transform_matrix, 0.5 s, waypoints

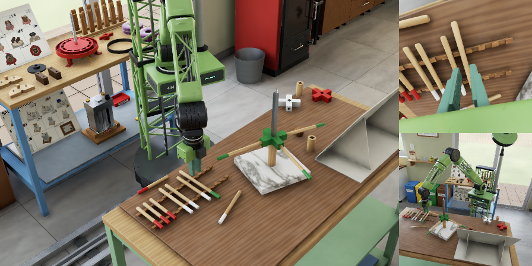R 876 -241 883, 0 0 -100, -34 94 0, 18. Base. Camera 2073 -717 1972, -75 31 -58, 41 91 -4
matrix: -0.939 -0.343 -0.002 0.876 -0.343 0.939 0.002 -0.241 0.001 0.002 -1.000 0.883; gripper: 0.018
base: 0.000 0.000 0.000

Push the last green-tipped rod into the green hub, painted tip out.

matrix: -0.938 -0.345 0.000 0.877 -0.345 0.938 0.002 -0.239 -0.001 0.001 -1.000 0.835
